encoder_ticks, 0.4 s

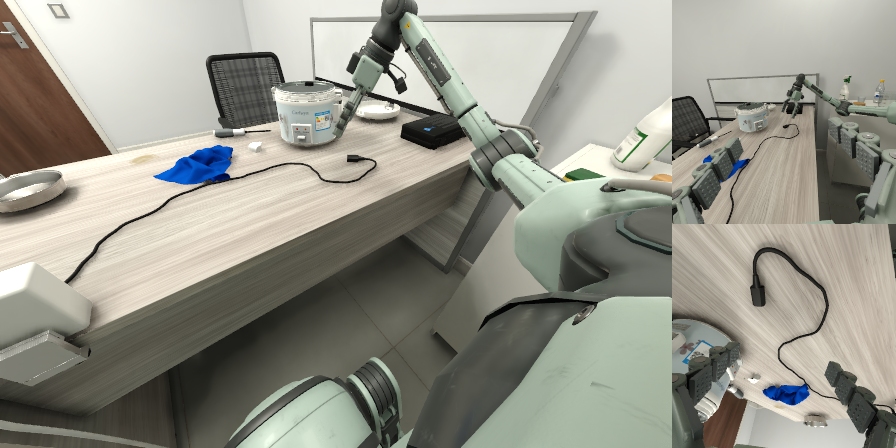R joints 64 55 -25 81 -102 105 153, 627 -408 126, 33 29 -90, -66 75 0, 116. L joints 46 39 -2 111 -68 74 -15, 516 124 316, 22 -97 -7, -96 -23 16, 116. Torso joints 213. Camera 137 -48 330, 61 -42 -67, -57 -82 0
2774,2677,1760,2967,887,3240,3788,116,2575,2486,2029,3309,1279,2888,1880,116,213

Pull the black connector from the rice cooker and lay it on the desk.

2776,2680,1757,2967,893,3240,3784,116,2574,2486,2030,3309,1279,2888,1879,116,214
